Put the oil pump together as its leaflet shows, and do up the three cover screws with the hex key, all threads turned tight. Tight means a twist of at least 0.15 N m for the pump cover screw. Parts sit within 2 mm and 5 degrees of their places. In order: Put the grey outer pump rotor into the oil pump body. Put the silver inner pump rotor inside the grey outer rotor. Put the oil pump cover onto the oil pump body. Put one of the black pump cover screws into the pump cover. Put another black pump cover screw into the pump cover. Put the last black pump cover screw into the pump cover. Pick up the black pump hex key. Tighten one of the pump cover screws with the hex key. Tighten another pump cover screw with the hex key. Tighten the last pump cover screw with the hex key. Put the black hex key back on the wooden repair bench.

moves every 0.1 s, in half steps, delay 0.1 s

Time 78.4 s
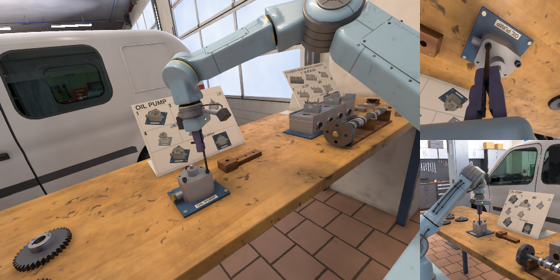C520 R485552371504600498456500410005e562486358

R500500502500550500500
R500500502500544500500
R502498502500544500500
R502498502500544502500e506496501
R502498502500542502500
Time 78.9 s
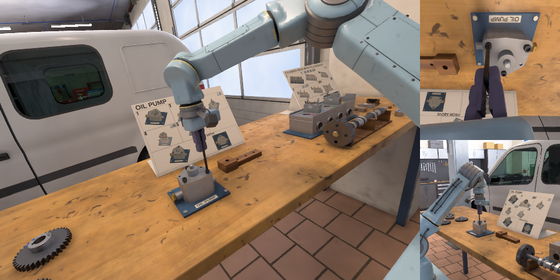C520 R485552372502600498421501438005e562485357

R500498500498528502500
hold
hold
R498498498498482500500
R498496498500464500500
